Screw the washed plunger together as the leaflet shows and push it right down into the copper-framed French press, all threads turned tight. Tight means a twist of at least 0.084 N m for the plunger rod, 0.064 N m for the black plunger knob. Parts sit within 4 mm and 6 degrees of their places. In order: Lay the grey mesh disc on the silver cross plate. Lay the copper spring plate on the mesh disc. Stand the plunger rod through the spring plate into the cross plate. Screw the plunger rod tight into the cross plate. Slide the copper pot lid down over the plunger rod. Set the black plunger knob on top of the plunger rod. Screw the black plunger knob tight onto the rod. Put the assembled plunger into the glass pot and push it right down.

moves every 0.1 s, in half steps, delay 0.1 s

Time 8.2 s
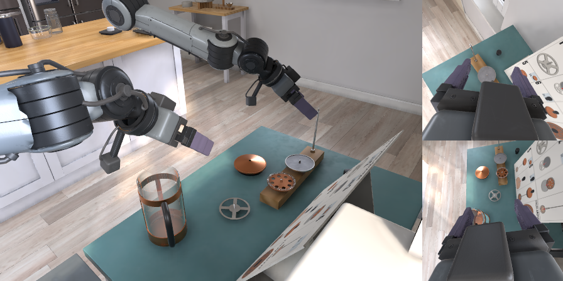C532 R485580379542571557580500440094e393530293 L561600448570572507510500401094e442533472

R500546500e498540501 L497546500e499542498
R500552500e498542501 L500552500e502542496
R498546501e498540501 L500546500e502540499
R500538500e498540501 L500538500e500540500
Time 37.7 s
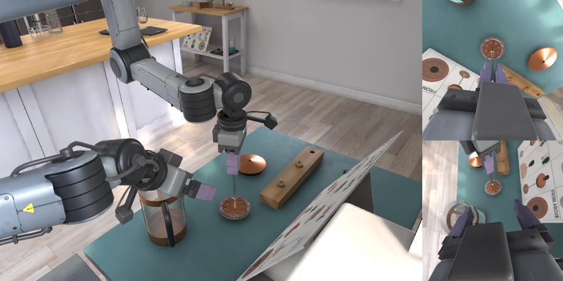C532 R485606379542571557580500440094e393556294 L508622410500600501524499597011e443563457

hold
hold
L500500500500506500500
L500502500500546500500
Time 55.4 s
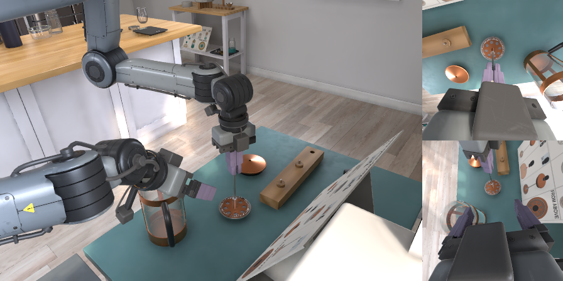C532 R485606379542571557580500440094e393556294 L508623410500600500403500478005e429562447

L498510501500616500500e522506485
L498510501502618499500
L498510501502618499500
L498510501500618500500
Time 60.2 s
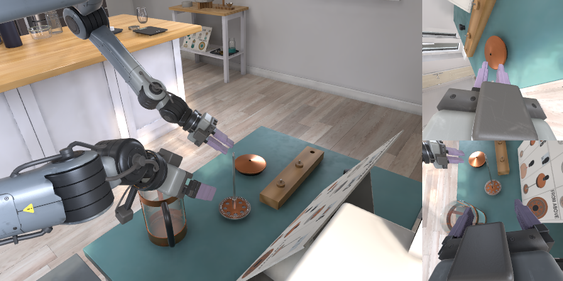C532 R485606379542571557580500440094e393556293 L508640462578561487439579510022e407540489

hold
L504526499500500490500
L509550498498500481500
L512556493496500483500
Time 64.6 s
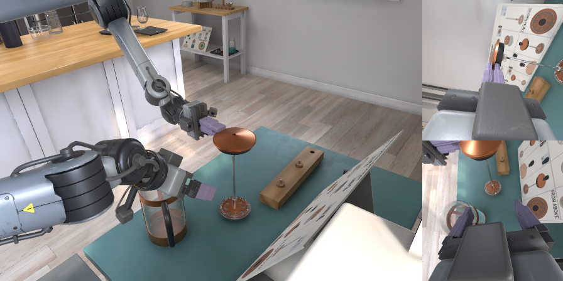C532 R485606379542571557580500440094e393556293 L501600420562491422506600493005e422536501

hold
hold
hold
L500516500
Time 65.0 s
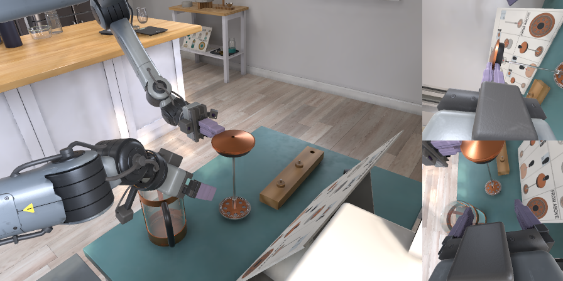C532 R485606379542571557580500440094e393556293 L501600419561491422506600494005e422536501

L503532500
L502538499498500501500
L503536500
L500530500
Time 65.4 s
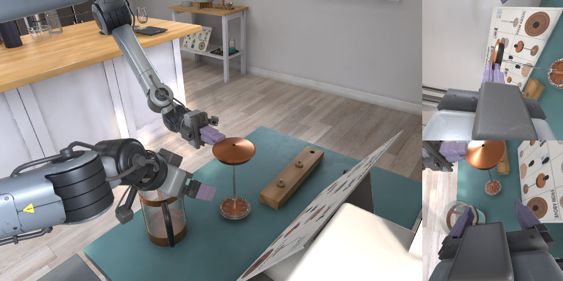C532 R485606379542571557580500440094e393556293 L501608419561491422505600493005e424541497

L500524500
L500522500
L500520500
L500512500
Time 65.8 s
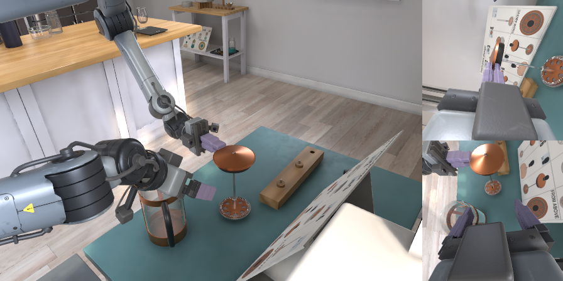C532 R485606379542571557580500440094e393556293 L501613419561491422505600493005e426544494

hold
hold
L500526500
L500554500503500500500
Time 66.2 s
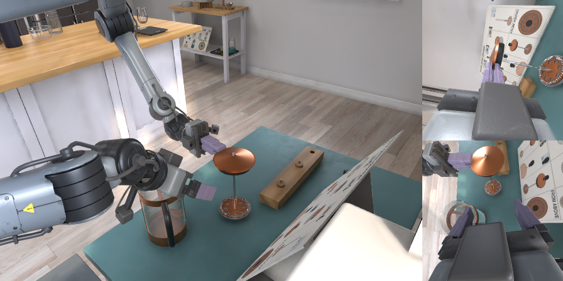C532 R485606379542571557580500440094e393556294 L501616420561492422505600493005e427545493

L500570500504500502500
L500578500507500505500
L500582500512500508500
L500582500516500513500
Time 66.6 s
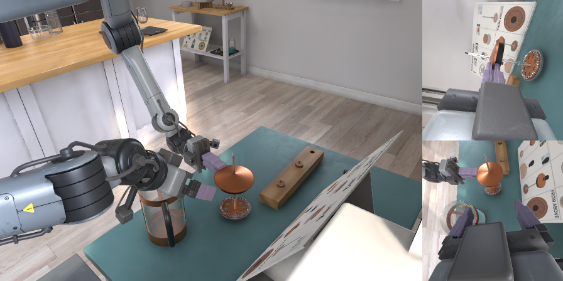C532 R485606379542571557580500440094e393556294 L501633419561498421501600498005e433553484

L501572502516500513500
L501556502513500510500
L500530500
L500508500
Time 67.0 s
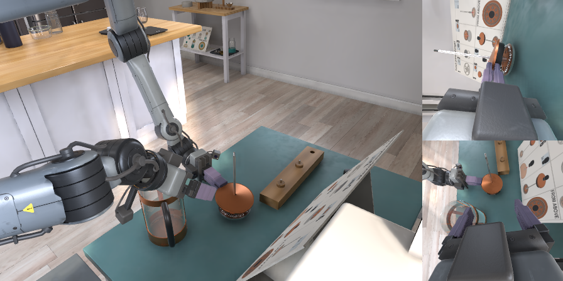C532 R485606379542571557580500440094e393556293 L501645420561509421494600507005e437556479

L498500501501498502500
hold
hold
L501500502500500500515
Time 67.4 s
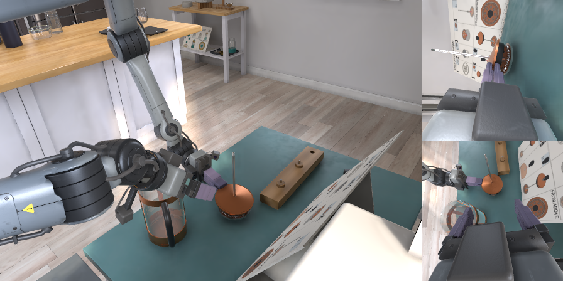C532 R485606379542571557580500440094e393556293 L501645420562510422494600507005e437556479

hold
hold
hold
hold
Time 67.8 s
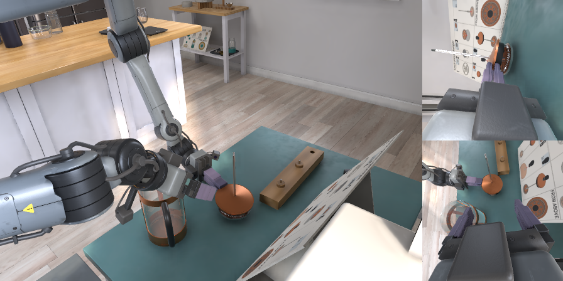C532 R485606379542571557580500440094e393556293 L501645420562510422494600507019e437556479

hold
L497500502
L487494516
L478482530500500500516
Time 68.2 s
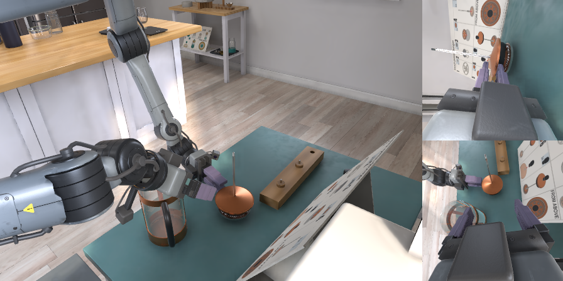C532 R485606378542571557580500440094e393556293 L500644421562510422494600507020e436555481

L485454535499500506500
L507430531497496515500
L552438523492488535500
L593456518487482554500
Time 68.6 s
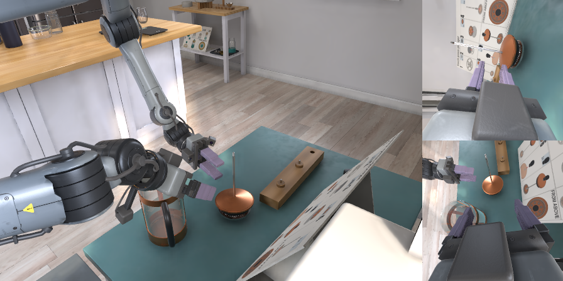C532 R484606379542571557580500440094e393556293 L503633428563517424479598504036e429545494

L616466517482476561500e507484522
L616470520482472561500e513494510
L615474519482468561500
L617478519481462559516
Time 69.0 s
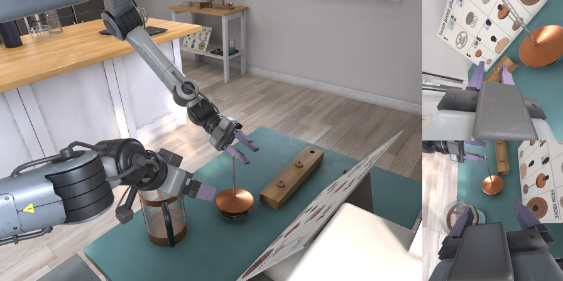C532 R485606379542571557580500440094e393556293 L528626432565537434439577482036e433544497

L619486518481458556500
L618494516482456555500
L619504515482452551500
L621514514482448548500
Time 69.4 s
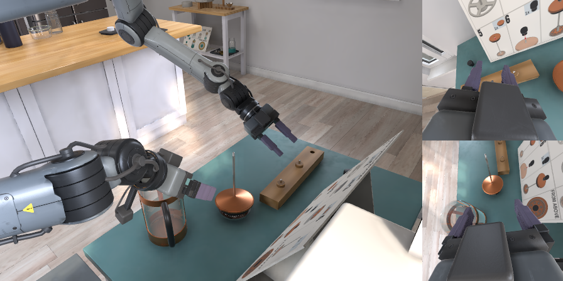C532 R485606379542571557580500440094e393556294 L555624436566556450425542449052e445550491

L618524510482446542500
L618526510484444538500
L616530510483442534500
L613528510484442531500
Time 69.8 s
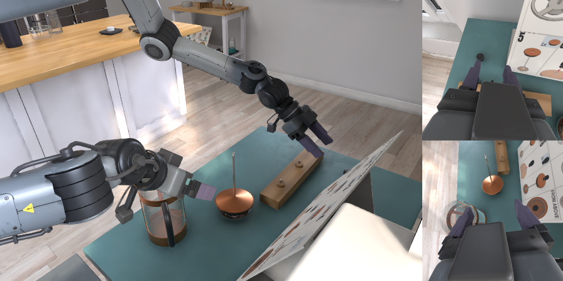C532 R485606379542571557580500440094e393556294 L582630439565570469446512416052e466556474

L590522507487450523500
L563516506493464513500
L532512505496480508500
L512504503500490503500
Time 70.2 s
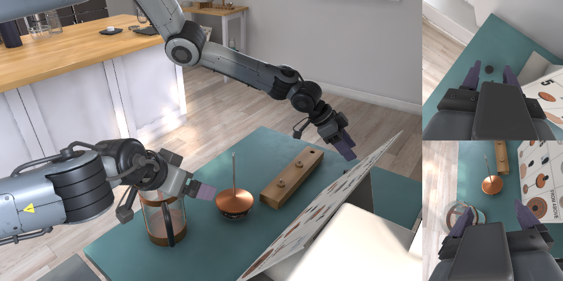C532 R485606379542571557580500440094e393556294 L597634439562576481471500404052e482554462

hold
L500500500
hold
hold
L500502500
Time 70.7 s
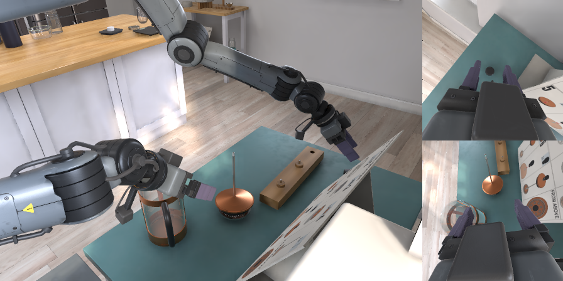C532 R485606379542571557580500440094e393556293 L597634440563576482473500404052e482554461

R500498500e502506499 L500508500e500506497
Re502514496 L500516500e500516497
Re503522495 L500522500e500524500
R500500500e505524496 L500522500e500524500
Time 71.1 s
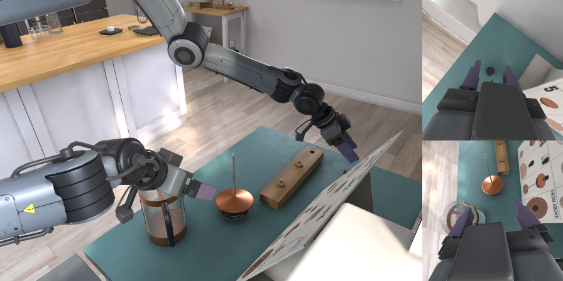C532 R485606379542571557580500440094e393559293 L597636440563576482473500404052e482557461

R500502500e503518498 L500516500e500520500
L500508500e500510500
hold
hold
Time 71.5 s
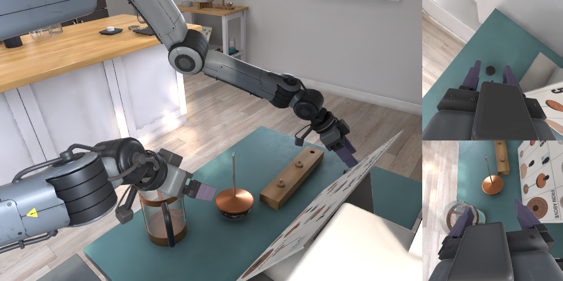C532 R485606379542571557580500440094e394562293 L597639440563576482473500404052e482560461

L508530501498484501500
R500500500 L514560499498470501500
L511566494500478500500
L504556499502490499500
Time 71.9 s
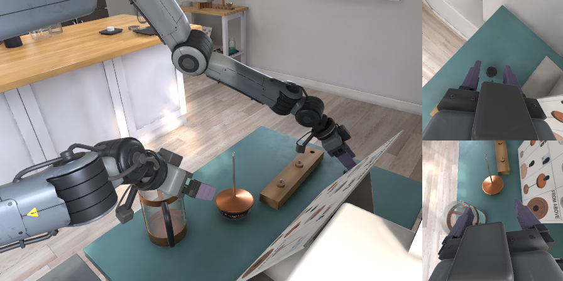C532 R485606379542571557580500440094e394561293 L599648439564576490485499401052e489558452

L501530504
L498508501500498500500
L497502500
L499502498500500500464
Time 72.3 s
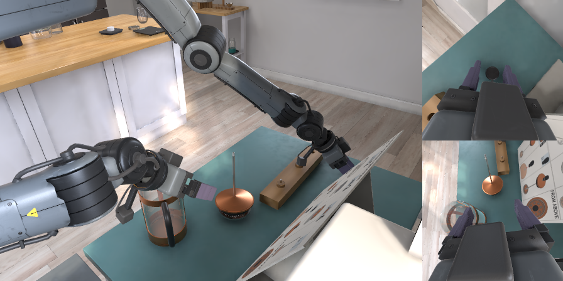C532 R485606379542571557580500440094e394561293 L599653440565576492488500401052e493556449

L502500499
hold
hold
hold
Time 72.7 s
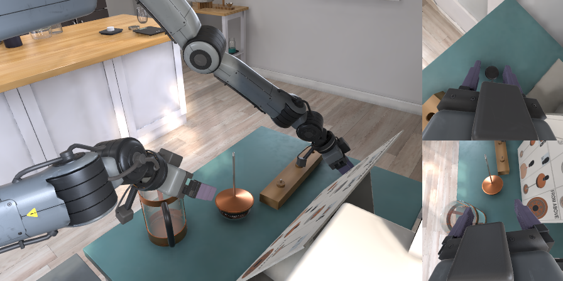C532 R485606379542571557580500440094e394561293 L599653440565576492488500401041e493556449

hold
hold
hold
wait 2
L496474498
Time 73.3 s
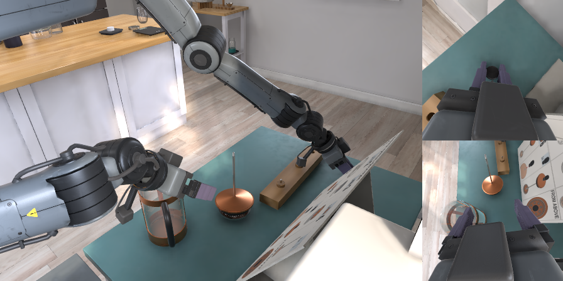C532 R485606379542571557580500440094e394561293 L599653440565576492488500401028e493556449

L490446497
L472436494500502500500
L449430484500504500500
L429428475500506500500
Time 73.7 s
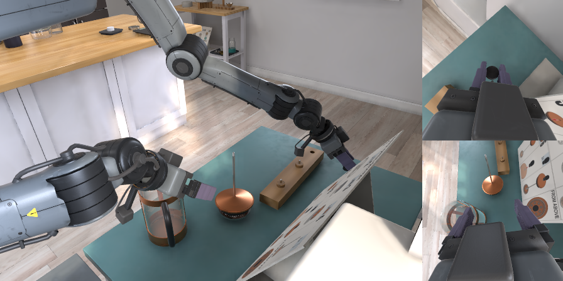C532 R485606379542571557580500440094e394561293 L593639438564576491487500401028e475563457

L411424469500508500500
L399418466500508500500
L389414463500508500500
L388414462500510500500
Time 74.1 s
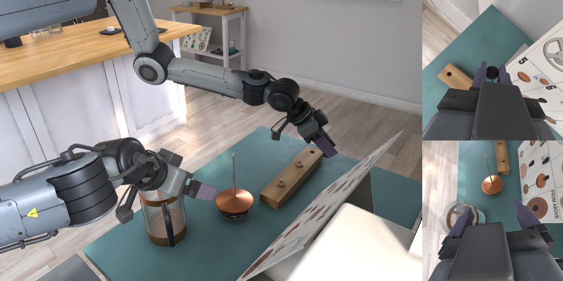C532 R485606379542571557580500440094e394561292 L571621430564576488481500402028e451567465

L385420461500510500500
L381426460498510501500
L374442457498510501500
L370456456500510500500
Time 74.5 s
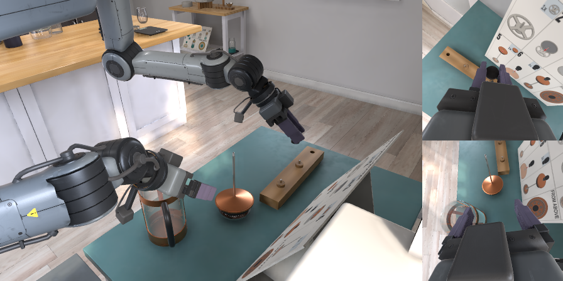C532 R485606379542571557580500440094e394561293 L545605422563576483474500403028e429563471

L366474454500512500500
L364490455500512500500
L386498463500508500500
L419500472500506500500
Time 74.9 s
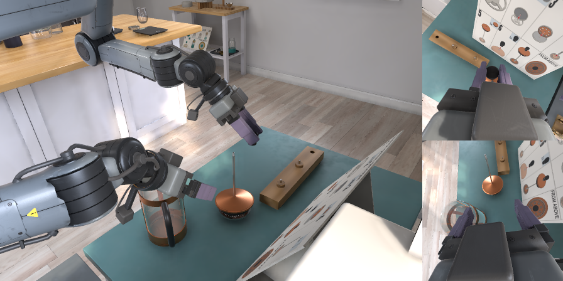C532 R485606379542571557580500440094e394561293 L517601412561576478466500406028e411554477

L456500484
L481500495500502500500
L493500498
hold
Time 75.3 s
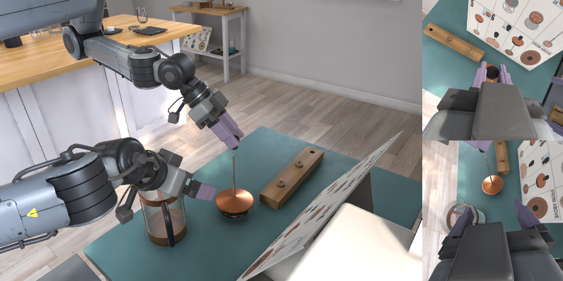C532 R485606379542571557580500440094e394561293 L511601410561576477464500407028e407552477

hold
L500512497
L501522494
L501524494
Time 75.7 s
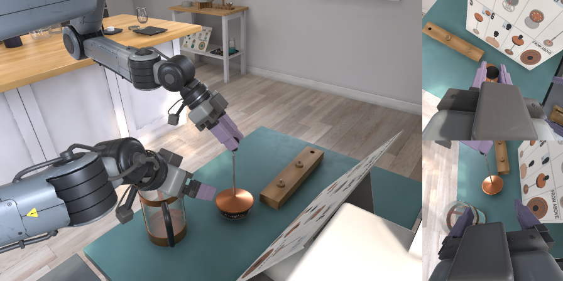C532 R485606379542571557580500440094e394561293 L511603409561576477465500407028e407552477

L500518497
L498512501
hold
hold
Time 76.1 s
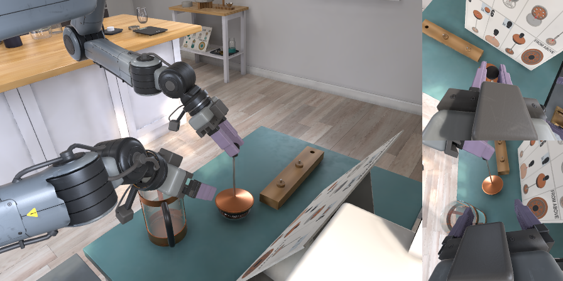C532 R485606379542571557580500440094e394561293 L511606409561576477464500407028e407553477

hold
L500500500
hold
hold
hold
L500500500500500500528
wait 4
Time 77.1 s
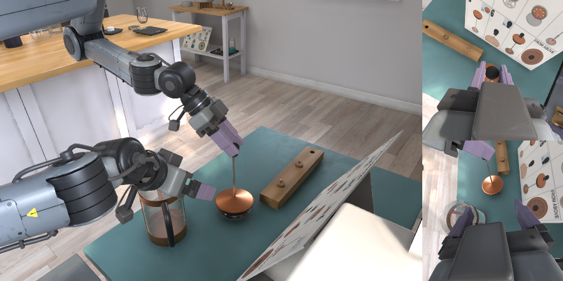C532 R485606379542571557580500440094e394561293 L511606409561576477464500407046e407553476

hold
L500504500498494507500
L498514501492478522500
L497524502487460538500
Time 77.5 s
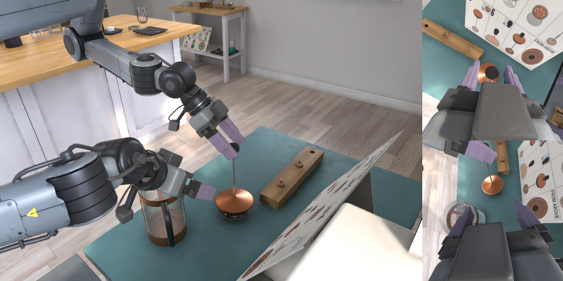C532 R485606379542571557580500440094e394561293 L510607409558578478469497405056e407554473

L496530501486444552500e528542416
L493532501486432560500e576550444
L493528501492428557500e629550505
L494526505498428552482
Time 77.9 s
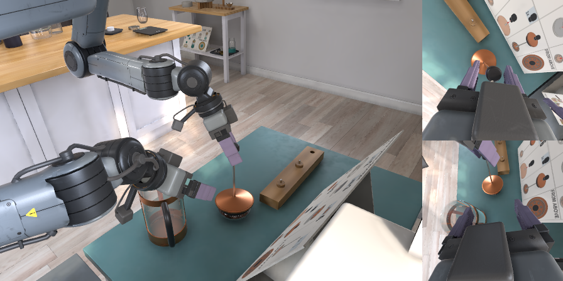C532 R485606378542571557580500440094e394561293 L509613409531594488518482403056e422564463

L496526508503420546500
L495524504504408540500
L497518502503396526500
L497512502500390510500
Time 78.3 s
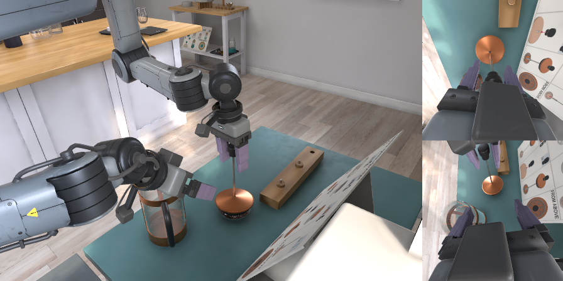C532 R485606379543571557580500440094e394561293 L508618410502600499577498436056e446567466

L498510504500390503500
L498510501500390500500e506502495
L502508499500388500500e494502492
L500510500500388500500e493502491
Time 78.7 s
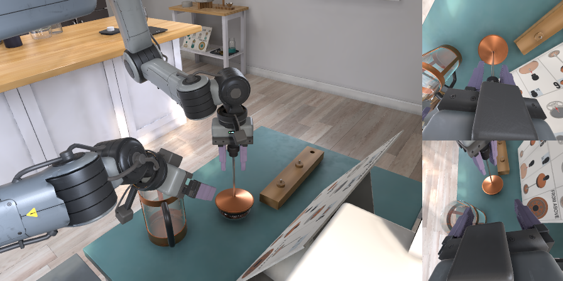C532 R485606379542571557580500440094e394561293 L508620410500600500599500516038e448567465

L501510502500388500500e493502491
L500508500500388500500e491502492
L499508498500390500500e498502494
L500508500500398500500e501502494
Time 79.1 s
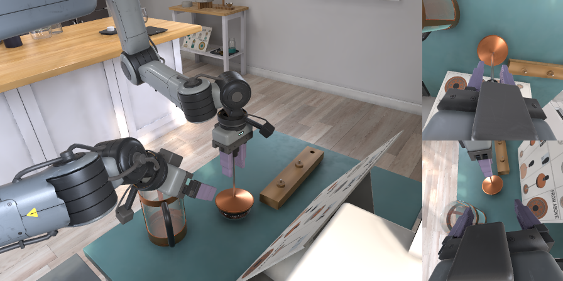C532 R485606379542571557580500440094e394561293 L508623410500600500552500585038e447567463

L501506502500418500500e505500496
L501504502500442500478e503500498
L500502500502470499500
L499502498500490500500
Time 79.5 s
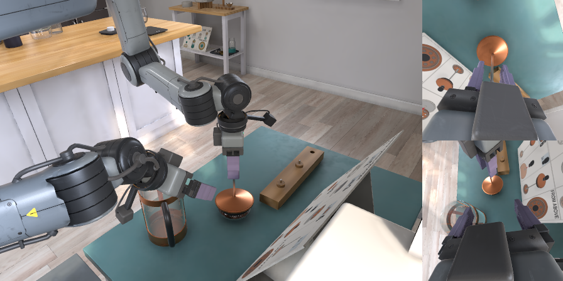C532 R485606379542571557580500440094e394562293 L508624410500600500499500600038e448568462

hold
L500500500
hold
hold
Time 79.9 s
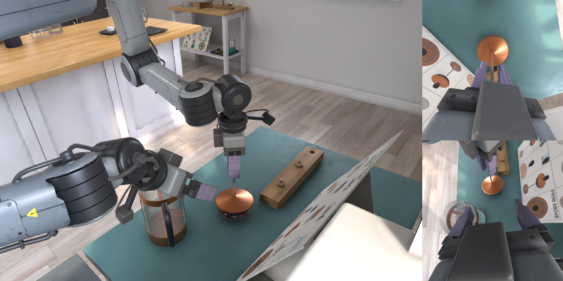C532 R485606379542571557580500440094e394562293 L508624410500600499497501600028e448568462

hold
L498502501502550499500
L498504501502600499500
L498506501501616502500
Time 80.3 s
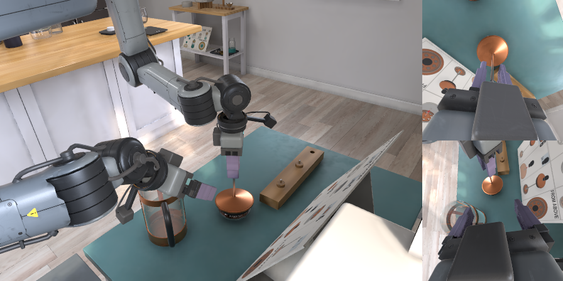C532 R485606379542571557580500440094e394561293 L508624410500600500534500594028e444568461

L500508500501616502500
L500508500500616500500
L497508502500618500500
L498508501500618500500
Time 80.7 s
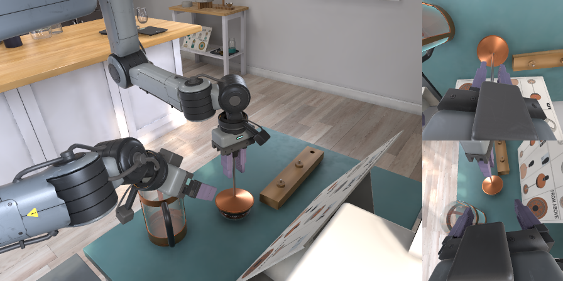C532 R485606379542571557580500440094e394561293 L508624410500600500595500532028e438568459

L498508501500618500500
L497508500500618500500
L497508500500616500500
L498508501500616500500
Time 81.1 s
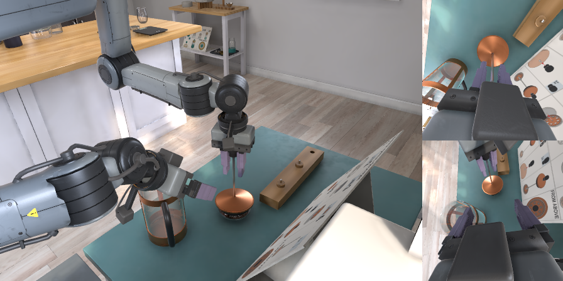C532 R485606379542571557580500440094e394562293 L508624410500600500584500446028e432568457

L497508500500618500500
L497508500500618500500
L497508500500616500500
L497508500498616501500
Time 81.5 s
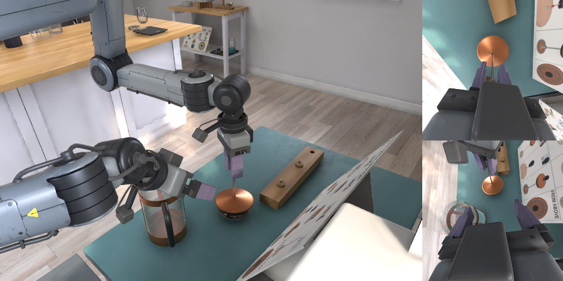C532 R485606379542571557580500440094e394562293 L508624410500600500511500401028e429567454

L497508500498618501500
L497508500500618500500
L497508500500618500500
L497508500500618503500
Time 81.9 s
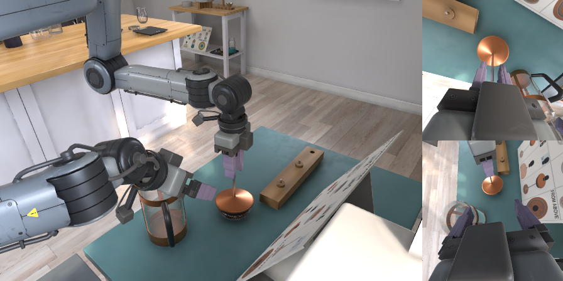C532 R485606379542571557580500440094e394562293 L508624410501600500429500430028e427567449

L497508500501616502500e503502469
L497508500500616500500e505502471
L498508501498616501500
L498508501501618502500
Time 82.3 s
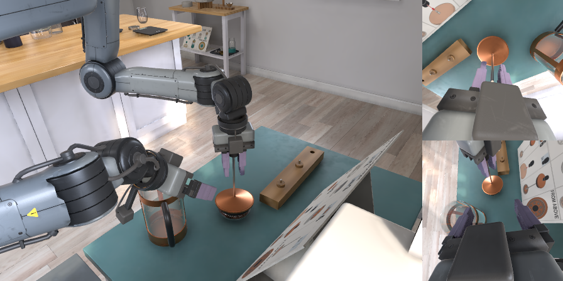C532 R485606379542571557580500440094e394562293 L508624410500600499401500511028e427568442

L497508500501618502500
L498508501500618500500
L498508501500608500500
L497508500501566502500
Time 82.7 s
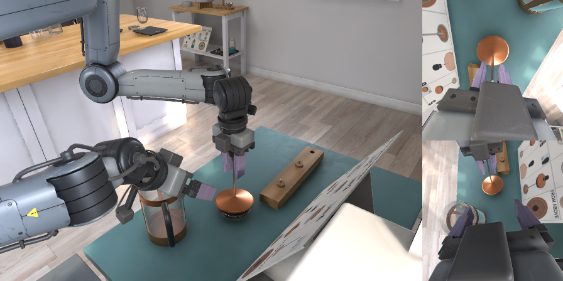C532 R485606379542571557580500440094e394562293 L508624410500600500445500584028e430568436

L497508500501524502500
hold
hold
L498504501
